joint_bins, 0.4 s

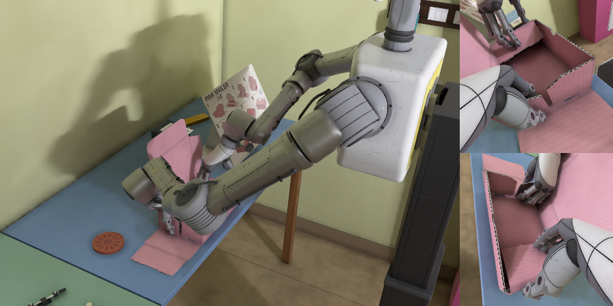R joints 52 41 -89 106 35 -52 46, 537 -79 83, -12 -19 -97, 68 70 -22, 71, tips 12 11 135, 25 97 136, 7 99 135, -11 102 132. L joints 41 29 -54 69 85 -65 -58, 587 134 18, -16 6 -99, 1 100 6, 0, tips 17 -42 134, 26 -56 135, 7 -55 133, -12 -55 130. Torso joints 900. Base. Camera -143 1184 1051, 39 -77 -51, -88 -48 3

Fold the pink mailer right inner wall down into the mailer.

142 133 112 120 150 161 71 194 128 130 128 128 125 128 128 125 128 128 126 128 128 128 128 129 128 128 128 0 128 128 128 128 128 128 128 128 128 128 128 128 128 128 128 128
